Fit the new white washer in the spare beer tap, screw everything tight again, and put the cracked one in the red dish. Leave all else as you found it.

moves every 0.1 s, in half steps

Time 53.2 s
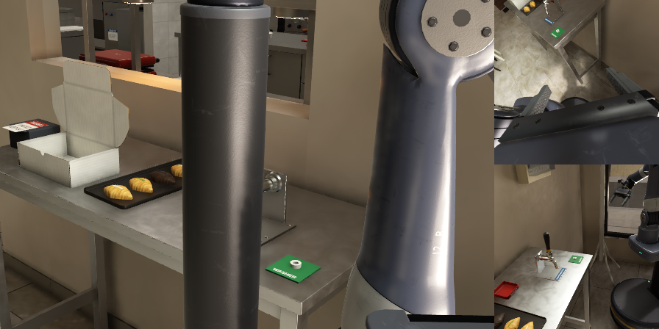C519 R594590403471563572594504535110e540510369

hold
B501502499
B503507496
B505514493
B508522489
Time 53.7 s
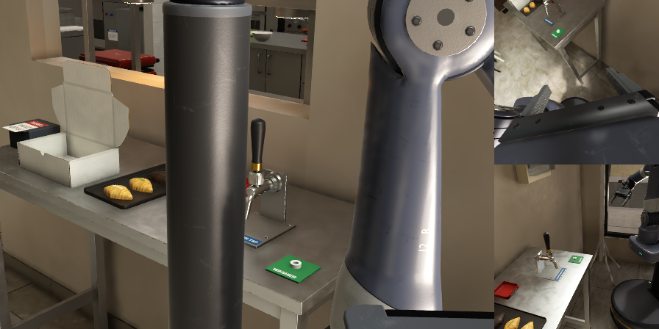C519 R591590403472562573594504533110e537510370

B511529485
B514534482
B516540479
B518546476
B520551474
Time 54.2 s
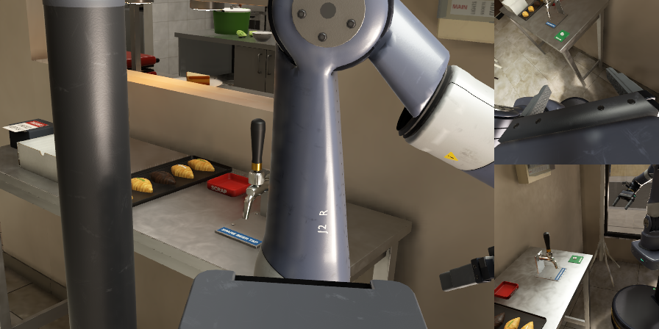C519 R573590408478562575597504526110e518510377

B522554472
B524558469
B525561468
B526563467
B527564466
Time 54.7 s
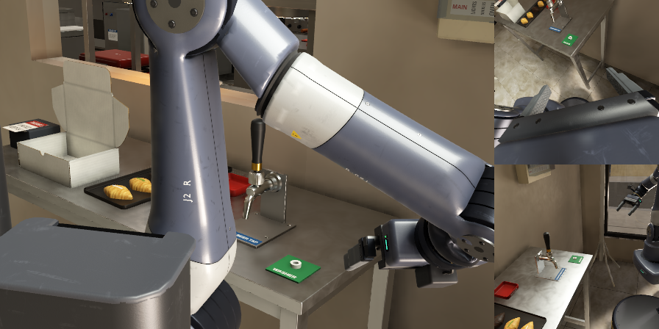C519 R546590417487562577599504514110e489510393

B528566465
B527565466
B526565466
B525562467
B525560469
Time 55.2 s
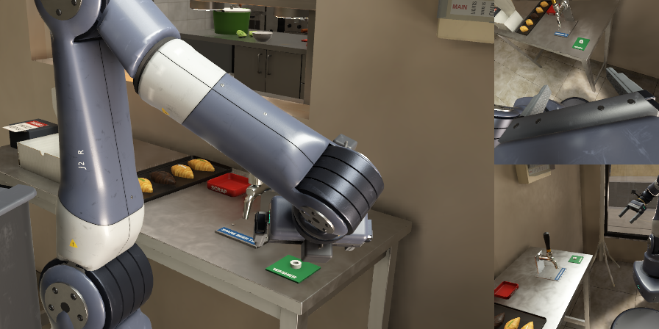C519 R519590430497562578600504501110e459510414

B524557470
B522553472
B519548475
R502500499 B517544477
B515538480
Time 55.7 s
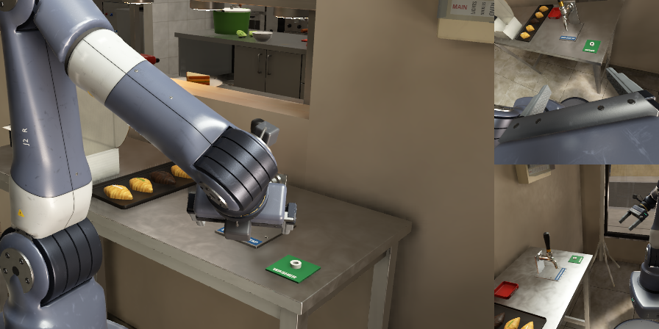C519 R500590443505563578600504491110e438510434

B513533483
B510526487
B508519490
B505512493
hold
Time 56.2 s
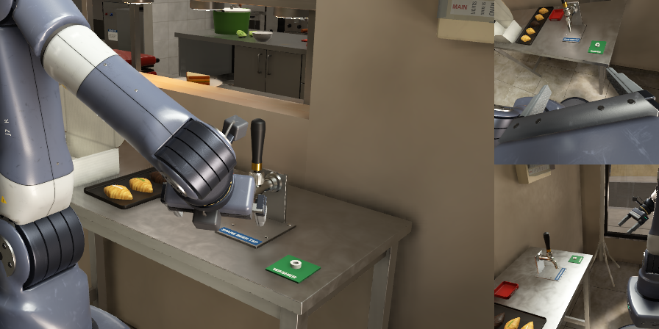C519 R492590449508563578599504487110e429510443

hold
hold
hold
hold
R503498519495498498460
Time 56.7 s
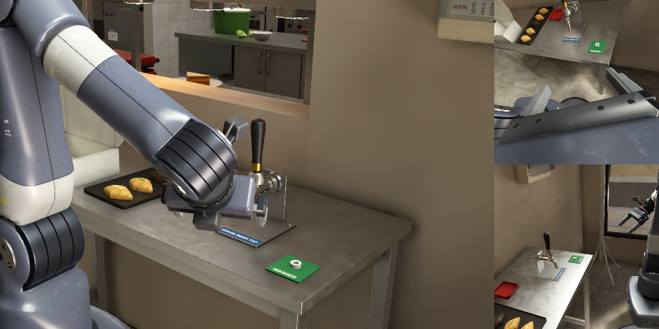C519 R493590449508563577599503487110e429510443

R505498540492498497460
R509496565487496496460
R511494582479494495460
R512490593477496494466
R513488599477498494500
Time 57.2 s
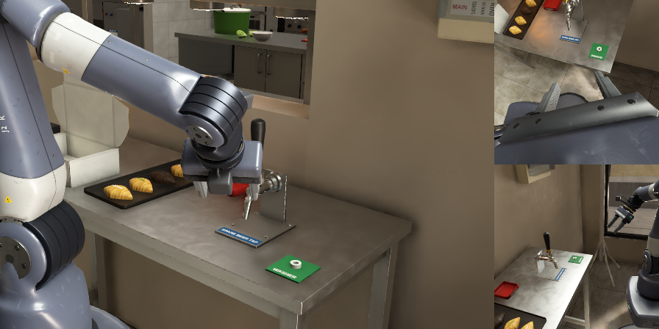C519 R495589469508575566600497491065e418510448

R514488601478500496500
R514488601478500496500
R514486601478502496500
R516484600477506499500
R517484602477508499500
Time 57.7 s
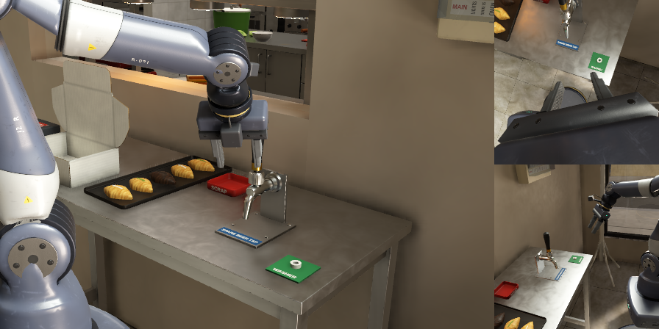C519 R499585496511588546599493490054e416510443

R516484600478510500500
R513484599479512502500
R513484599477512503500
R515484598478514505500
R514484596479516507500
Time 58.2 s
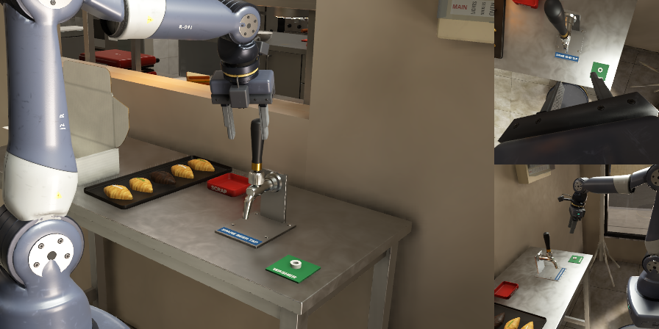C519 R504581523512596524598492480054e432510452

R512482597480516508500
R510482598480518510500
R510484594481518512500
R509486588484518513500
R507490575488516511500
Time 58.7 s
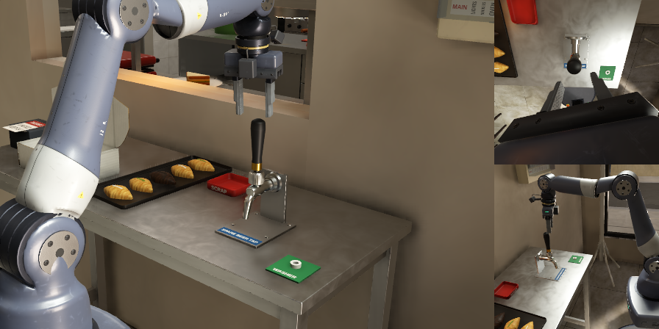C519 R507576549505600505593497465054e450519478

R506492560491512509500
R504496543493510508500
R503500528496506505500
R501500511
R500498500500500500500
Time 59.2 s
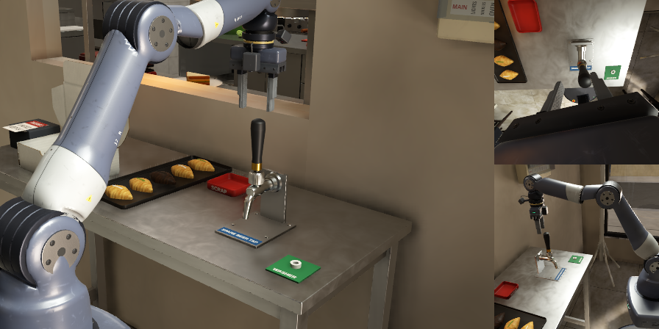C519 R508576558500600500591500459054e458529491

hold
hold
R499500498
hold
R499498498
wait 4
R500498496
hold
hold
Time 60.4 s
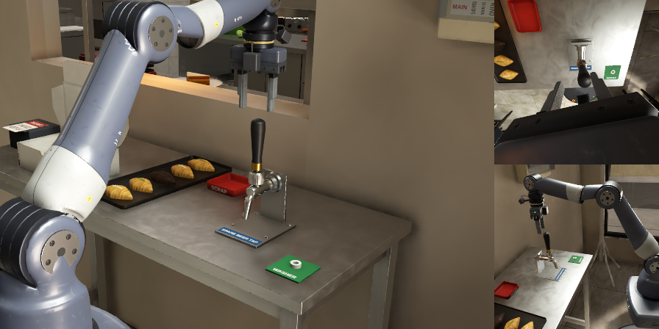C519 R508576558500600500591500459054e458528491

hold
R502506481500504500500
R506516468501506502500
R506526468503506501500
R504538478
R501548488
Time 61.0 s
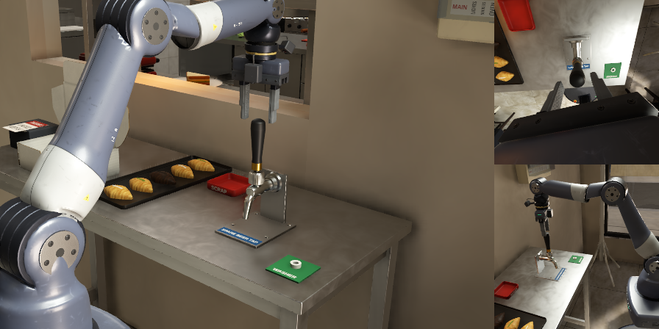C519 R509582552500600501590501456054e456525486

R500552496
R499544498
R499530498
R499514498
hold
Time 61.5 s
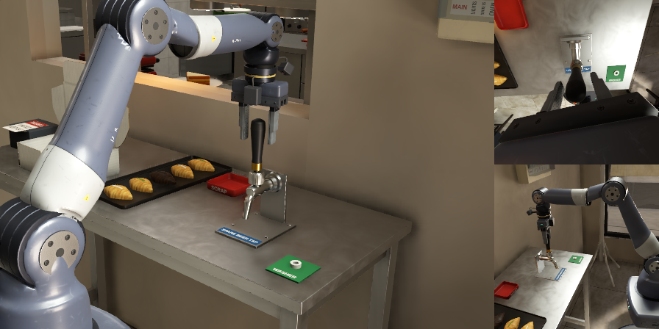C519 R509592552500600500590501456054e456525486

hold
R499498498500500500460
R499498498500500500460
R501500497500500500460
R501500497500500500460
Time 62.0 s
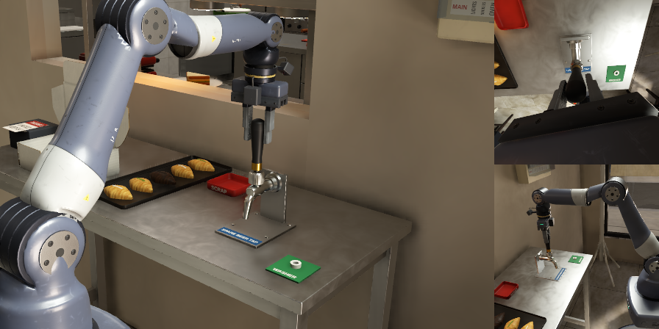C519 R509592552500600501590501456032e456525486

hold
hold
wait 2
R501498497499458498500
R503498496499414498500
R503498496500396500500
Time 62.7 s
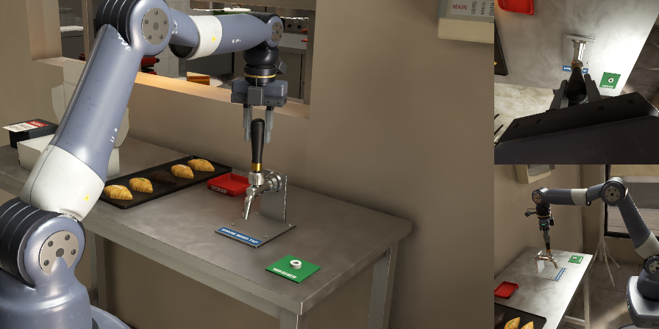C519 R509592552499600500599501485031e457525486

R504498498501396497500
R504498498501396497500
R504498498501396497500
R504498498501398497500
R504498498502398499500
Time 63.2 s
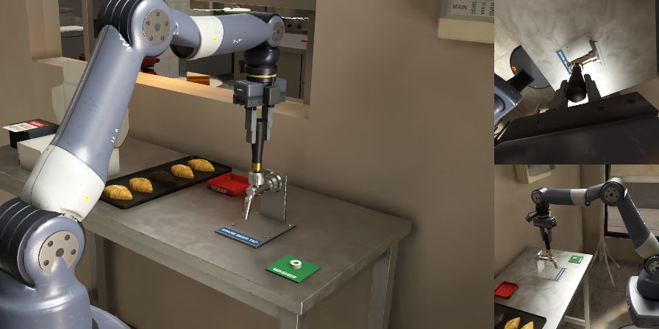C519 R509592552499600499567501574031e457526487

R502498499502396499500
R502498499504396498500
R502498499504396498500
R502498499504398498500
R502498499502398499500
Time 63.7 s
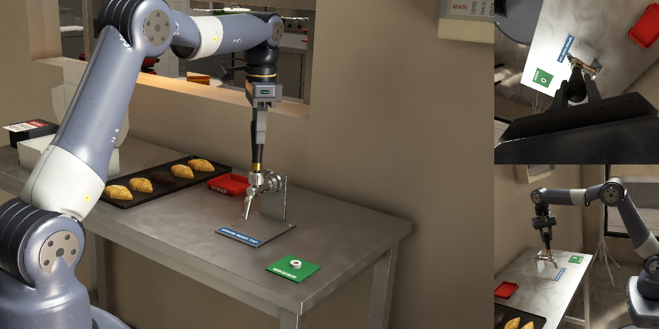C519 R509592552500600499476501597031e457526487

R500498500503398501500
R500498500503396501500
R500498500503396501500
R500498500503396501500
R500498500503396501500
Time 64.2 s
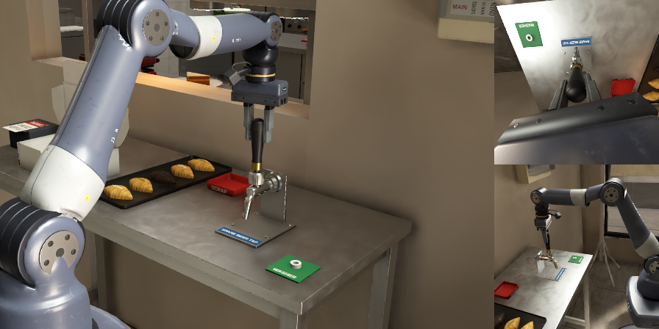C519 R509592553501600499406501534031e457526487

R499498498503396501500
R499498498501398502500
R499498498500396500500
R499498498500396500500
R501498497500398500500
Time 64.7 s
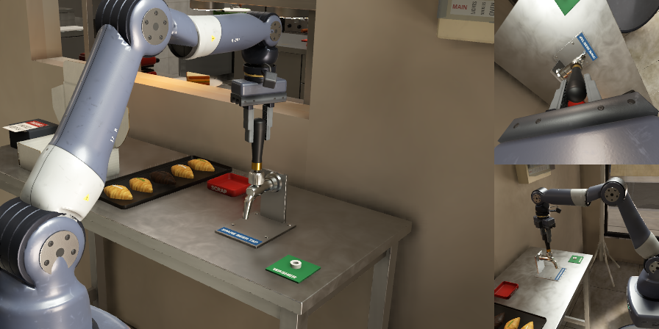C519 R509592553501600500419500442031e456525487

R501498497500396500500
R501498497500396500500
R500498496500398500500
R501498497500398500500
R501498497500396500500
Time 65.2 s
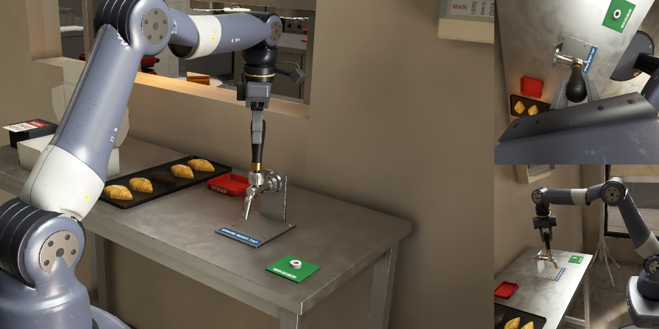C519 R508592552500600500503500400031e456525486

R501498497502396499500
R503498496502404499500
R501498497502440499500
hold
hold
